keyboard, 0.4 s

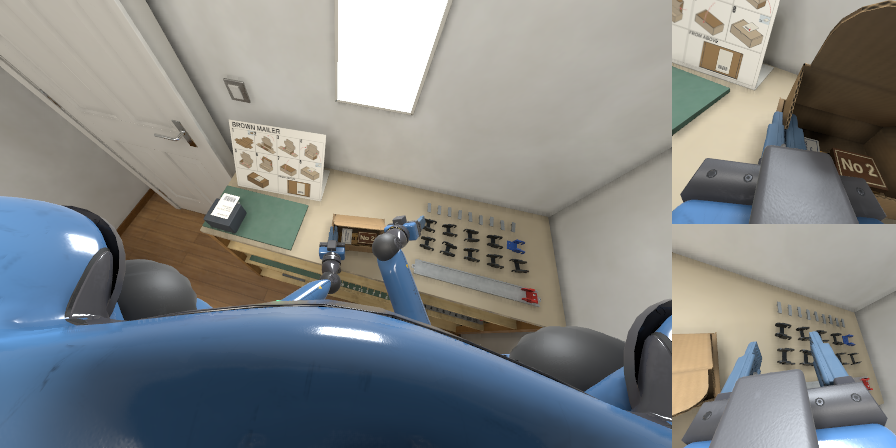R 258 681 356, 55 55 63, 78 -60 -17, 64. L -8 815 386, 6 22 97, 100 -6 -4, 6. Base. Head 9 63. Camera 1751, 0 89 45, 100 0 0

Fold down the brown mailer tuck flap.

R> a83 r18 w22 k25 q31 l4 L> x6
